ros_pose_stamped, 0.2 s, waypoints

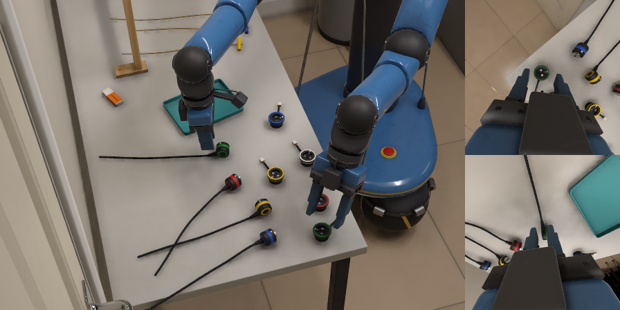R 707 -85 57, -4 6 -100, -88 -48 0, 22. L 774 232 61, 44 -3 -90, -7 -100 0, 52. Camera 1650 583 1311, -56 -36 -75, -50 87 -4
right_pose: {position: {x: 0.7072, y: -0.0854, z: 0.0565}, orientation: {x: -0.860, y: 0.508, z: 0.030, w: 0.016}}
right_gripper: {position: 0.0215}
left_pose: {position: {x: 0.7735, y: 0.2322, z: 0.0609}, orientation: {x: 0.974, y: -0.034, z: 0.226, w: 0.009}}
left_gripper: {position: 0.0519}

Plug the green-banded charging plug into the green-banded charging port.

right_pose: {position: {x: 0.7075, y: -0.0854, z: 0.0481}, orientation: {x: -0.861, y: 0.508, z: 0.030, w: 0.016}}
left_pose: {position: {x: 0.7748, y: 0.2320, z: 0.0524}, orientation: {x: 0.974, y: -0.034, z: 0.226, w: 0.009}}
